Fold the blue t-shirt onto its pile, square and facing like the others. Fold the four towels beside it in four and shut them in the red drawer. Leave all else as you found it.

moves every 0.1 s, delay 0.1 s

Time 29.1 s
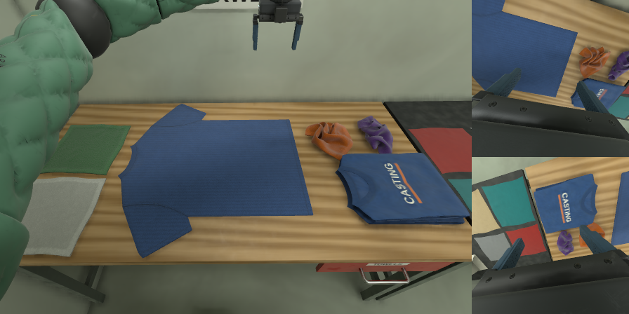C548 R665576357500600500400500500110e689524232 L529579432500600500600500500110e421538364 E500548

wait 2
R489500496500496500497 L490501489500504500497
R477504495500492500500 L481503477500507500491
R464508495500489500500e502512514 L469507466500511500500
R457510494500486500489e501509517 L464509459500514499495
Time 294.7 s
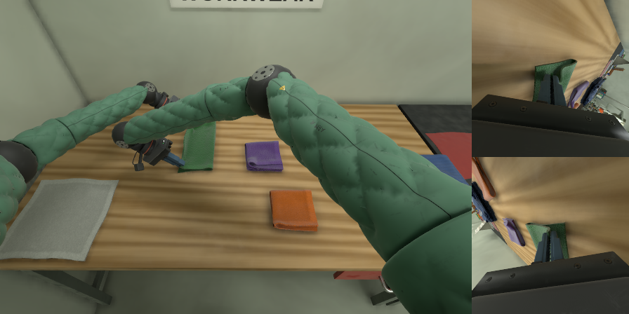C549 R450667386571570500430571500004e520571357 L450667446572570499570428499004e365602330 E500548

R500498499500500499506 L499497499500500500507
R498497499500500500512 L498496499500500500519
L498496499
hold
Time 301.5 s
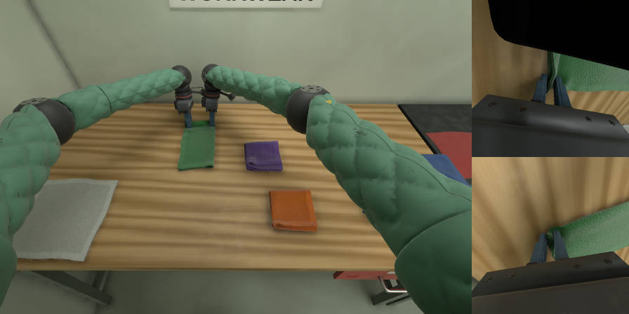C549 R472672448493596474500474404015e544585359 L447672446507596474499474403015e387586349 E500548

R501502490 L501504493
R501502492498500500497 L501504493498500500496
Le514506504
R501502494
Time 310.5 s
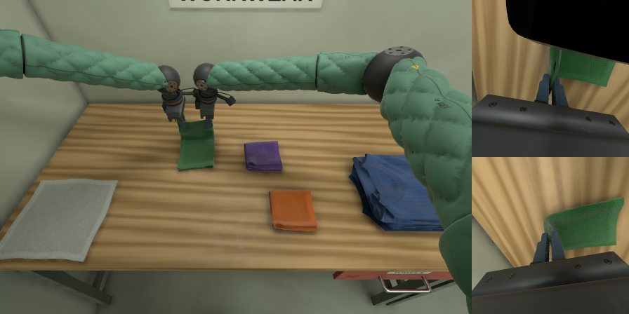C549 R472650424493598516499516401007e586563361 L447651422507599515500515401007e359537338 E500548

R501498474510500500500e506496499 L501497474510500500500
R502499474509500500500 L501498475510499500500
R502499483506500500500 L501500483
R501499493 L501500493502500500500
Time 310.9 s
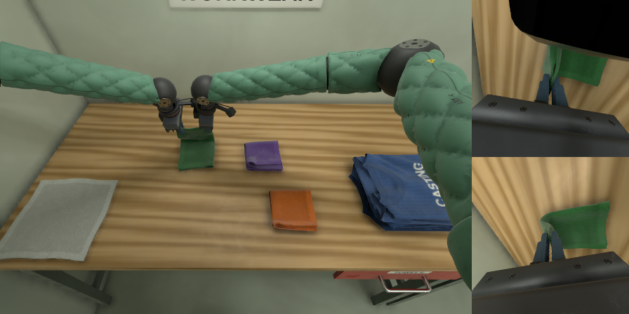C549 R472649414493595530499530404007e592559360 L447650412507595529501529404007e352536332 E500548

hold
hold
hold
hold
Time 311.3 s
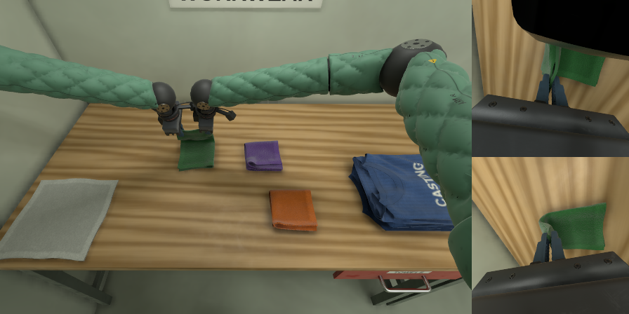C549 R472649413493595531499531405007e592559360 L447650411507595531501531405007e351536332 E500548

R501497498 L501497498
R501497498 L502497498
L502498498
hold
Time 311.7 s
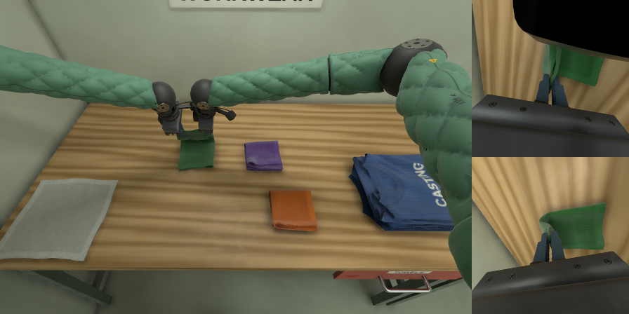C549 R472649413493595531499531405007e592559360 L447650411507595531501531405007e351536332 E500548

hold
R501500489504501500500 L501500489504500500500e493514496
R501501479508501500500 L501501479509500500500e486526490
R501504473511500500500 L500505474511499500500
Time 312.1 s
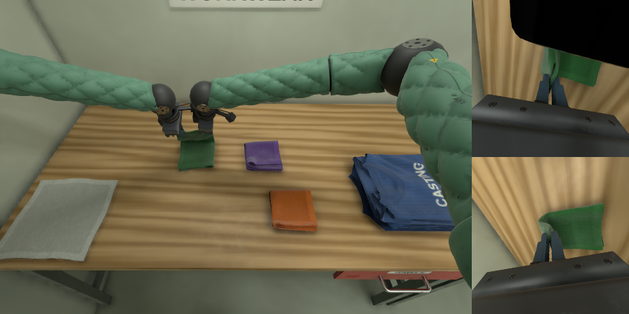C549 R472649410493594534498534406007e592559360 L447650408507594534500534406007e349537331 E500548

R501507474512500500500 L500506475512499500500
R502511476511501500500 L501510477511500500500
R502514478511501500500e495513500 L501513478511500500500
R501516480511500500500e491513501 L501514480512500500500
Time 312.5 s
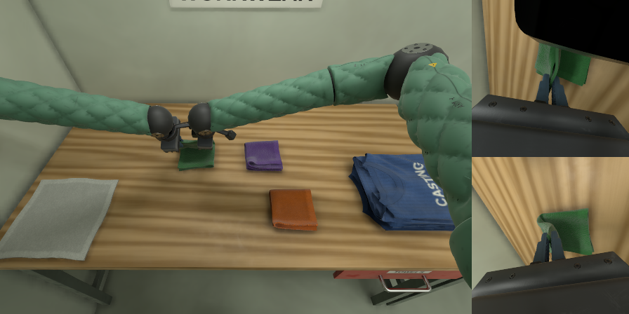C548 R472652401493587549497549413006e594561360 L447654399507587549501549413007e343546326 E500548

R501517481512500499500e492518500 L501515481512500500500
R501518484512500500500e491524499 L500518483512499500500
R501518486513501500500e492523499 L501517487513499500500
R501517490510501500500e490519500 L501516490511500500500
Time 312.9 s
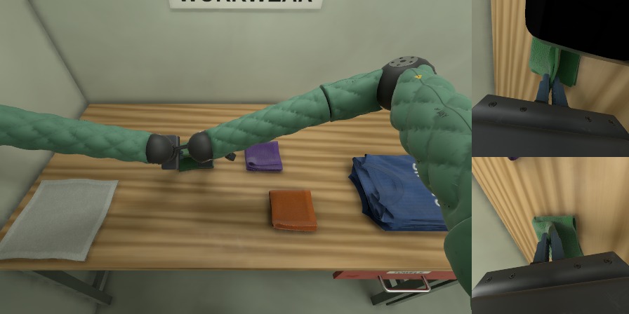C548 R472661394494578563497563422006e592568360 L447662392507578562502562422007e339557322 E500548

R501512493508500500500 L501511494508500500500
R501505497 L501504497
hold
hold
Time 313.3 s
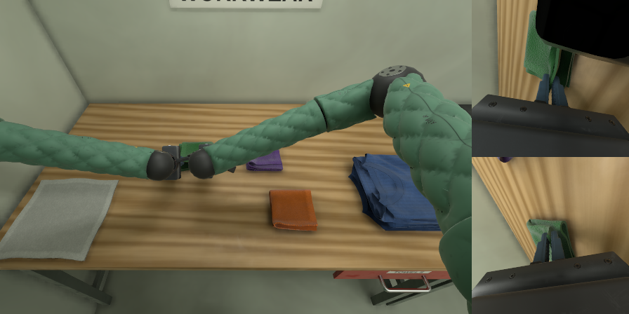C548 R472665392494571570497570428006e590573360 L448665390507572569502569428007e339564320 E500548

L501499498
R501498499500500500509 L501499499500500500509
L500498499
R501497499499500500519 L500497499500500500518
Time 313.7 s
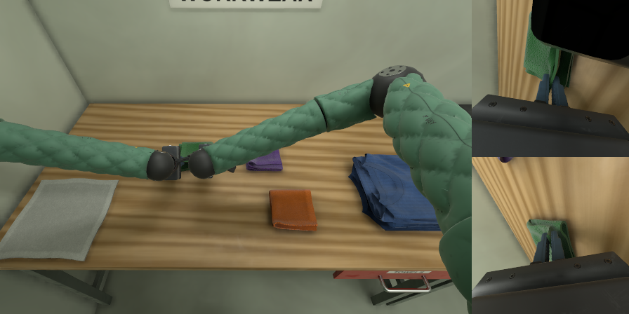C548 R472665392494572570497570428006e590573360 L447666390507572569502569428016e338564320 E500548

L501497499499500500500
R501497499 L501497499499500500503
R501498499 L501497499
R501497498499500500500 L501497497499500500500
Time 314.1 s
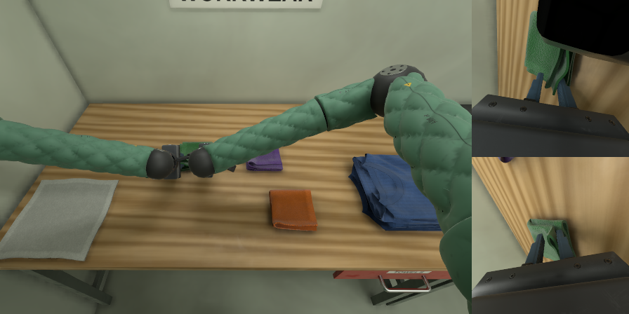C548 R473665392494572569497569428025e590572360 L447665390507573568502569427028e338564320 E500548

R501492491495500500500 L501492490496500500500
R501486483492500500503 L501486482492500501500
R502480478489500500500 L501481481489501501500
R505478478486501501500e509484500 L501478485486500500500e501472502
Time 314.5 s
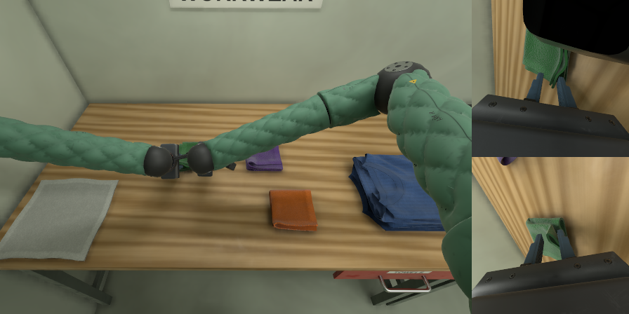C548 R473661387494577563498563423028e592570360 L448662385507577563502563422028e337561319 E500548

R508477482485503502500e512484499 L499476495485498499500e502469506
R510477486486505502500e516490497 L500476504486496499503
R515479489487508502500e516493496 L499479510487494499500
R517478491487511503505 L498479514487493499505
